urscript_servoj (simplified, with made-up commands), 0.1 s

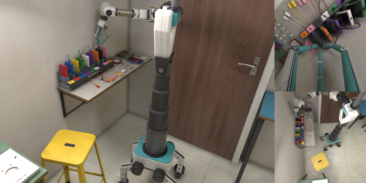R joints 59 54 -59 101 65 -88 30, 636 -343 1056, 22 1 -98, 96 18 22, 21, tips 0 -17 200, 15 9 200, -15 9 200. Torso joints 521. Base. Camera -278 1327 1737, 27 -81 -52, -94 -34 4
servoj([1.0240, 0.9491, -1.0336, 1.7672, 1.1407, -1.5278, 0.5201])
rq_move(224)
set_thumb([0.000, -0.017, 0.200])
set_index([0.015, 0.009, 0.200])
set_middle([-0.015, 0.009, 0.200])
set_torso([0.521])
set_base([0.000, 0.000, 0.0000])

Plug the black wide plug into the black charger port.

servoj([1.0402, 0.9949, -1.0066, 1.8467, 1.1868, -1.5821, 0.5401])
rq_move(230)
set_thumb([0.000, -0.013, 0.200])
set_index([0.011, 0.007, 0.200])
set_middle([-0.012, 0.007, 0.200])
set_base([0.000, 0.000, -0.0003])
